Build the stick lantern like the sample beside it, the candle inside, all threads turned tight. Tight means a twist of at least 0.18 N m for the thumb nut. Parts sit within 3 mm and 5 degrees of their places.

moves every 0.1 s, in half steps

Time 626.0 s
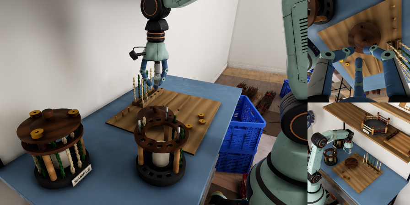C528 R499562411498600501487499599023t500481646i517509647m483510646e574474368

R459512599500548500500
R459512599500548500500
R459510597502546500500
R459510595502546500500
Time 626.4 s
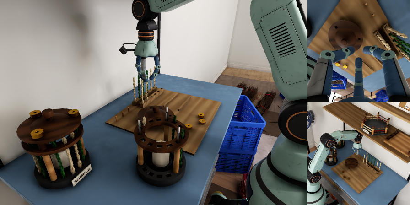C528 R491564433499600501523500597023t500481646i517509647m483510646e560482380

R463510589500542500500
R466510579500538500500
R476510557502528500500
R487508534502516500500
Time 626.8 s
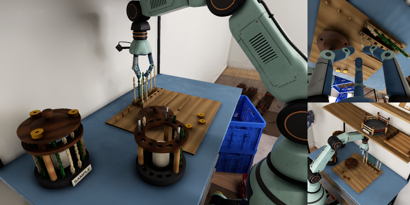C528 R485567448500600501547500589023t500481646i517509647m483510646e551493391

R494504514502506500500
hold
R500500498500500500500
R500500498
R500502500
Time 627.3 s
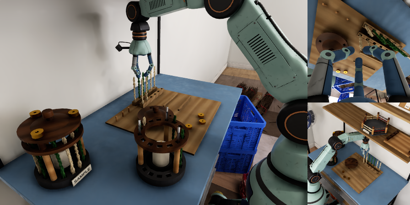C528 R484567449500600501548499588023t500481646i517509647m483510646e550494392

R498514500500500502500
R498526498
R500528500
R500526500
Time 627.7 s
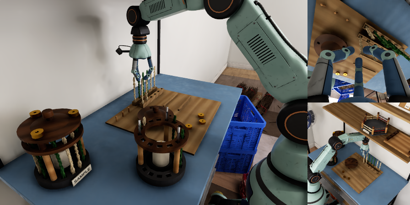C528 R484571449499600501548500588023t500481646i517509647m483510646e549494393

R500516500
hold
hold
Rt500504500i495498500m504498500
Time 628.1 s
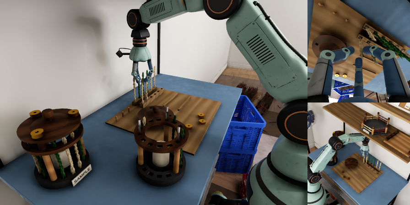C528 R484573449499600501548500588023t500481646i517509647m484510646e549495393

hold
Rt500504500i495497500m504498500
Rt500504500i495497500m504497500
Rt500504500i495497500m504497500
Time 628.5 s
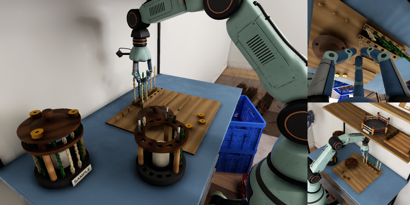C528 R484573449499600501548500588011t500486646i511506647m488507647e549495393

Rt500504500i495497500m504497500
Rt500504500i499500499m500500499
Rt500504500m500501499
Rt500504500i500501499
